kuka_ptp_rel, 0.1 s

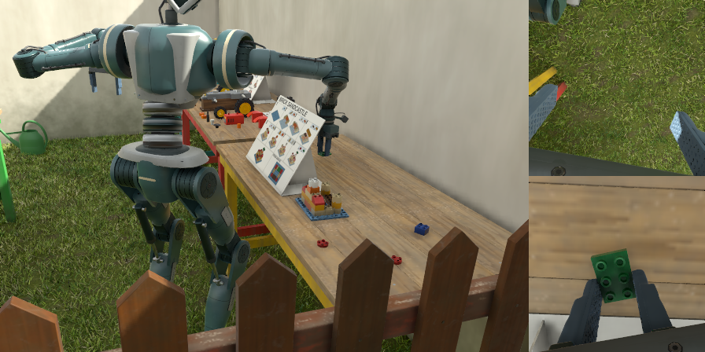R joints 80 61 -111 82 -90 59 55, 460 -412 63, 0 1 -100, -56 -83 -1, 31. L joints 108 120 -95 139 92 -104 19, 200 432 282, 0 0 -100, -1 100 0, 110. Torso joints 407. Base. Camera -1252 -822 653, 86 34 -37, 37 -93 2

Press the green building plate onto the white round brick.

R: PTP_REL {A1 0.04, A2 0.09, A3 -0.01, A4 0.14, A5 -0.06, A6 -0.01, A7 0.07}
R: GRIP(0.3)
L: PTP_REL {A1 0.02, A2 0.12, A3 0.05, A4 0.06, A5 0.01, A6 -0.03, A7 -0.06}
SET_base({forward -7.3, left -7.7, turn_left -1.49})
